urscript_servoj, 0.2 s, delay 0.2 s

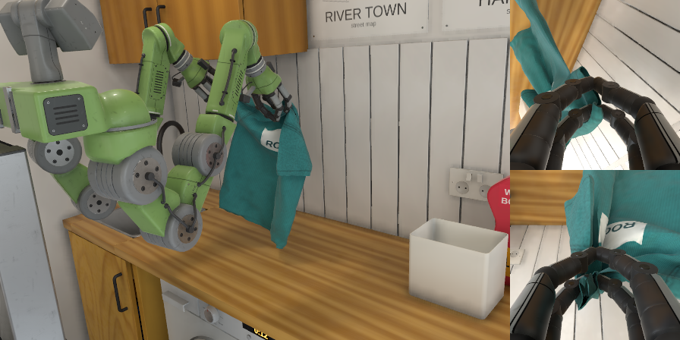R joints -12 33 95 24 110 158 26, 599 -97 1374, 56 9 -82, -11 99 3, 0, tips 18 -3 147, 18 6 148, -18 5 147, -18 -10 148. L joints -7 26 96 42 79 -163 -71, 576 113 1415, 69 -17 -70, 69 45 57, 0, tips 18 3 147, 18 -6 149, -18 -5 148, -18 10 148. Torso joints 758. Base. Camera -300 -1005 1567, 64 72 -27, 74 -67 -8
servoj([-0.2064, 0.5715, 1.6522, 0.4113, 1.9127, 2.7528, 0.4524]) # right
rq_move(255) # right
set_thumb([0.018, -0.003, 0.147]) # right
set_index([0.018, 0.006, 0.148]) # right
set_middle([-0.018, 0.005, 0.147]) # right
set_ring([-0.018, -0.010, 0.148]) # right
servoj([-0.1287, 0.4559, 1.6676, 0.7250, 1.3768, -2.8476, -1.2469]) # left
rq_move(255) # left
set_thumb([0.018, 0.003, 0.147]) # left
set_index([0.018, -0.006, 0.149]) # left
set_middle([-0.018, -0.005, 0.148]) # left
set_ring([-0.018, 0.010, 0.148]) # left
set_torso([0.758])
set_base([0.000, 0.000, 0.0000])

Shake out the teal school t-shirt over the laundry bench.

servoj([-0.2277, 0.5605, 1.6698, 0.4034, 1.8943, 2.7576, 0.4171]) # right
set_thumb([0.018, 0.023, 0.131]) # right
set_index([0.018, -0.031, 0.122]) # right
set_middle([-0.018, -0.031, 0.123]) # right
set_ring([-0.018, 0.028, 0.123]) # right
servoj([-0.1740, 0.6046, 1.6319, 0.6886, 1.3269, -2.8823, -1.3066]) # left
rq_move(254) # left
set_thumb([0.018, -0.024, 0.131]) # left
set_index([0.018, 0.034, 0.121]) # left
set_middle([-0.018, 0.032, 0.121]) # left
set_ring([-0.018, -0.028, 0.123]) # left
set_base([0.000, 0.000, 0.0002])
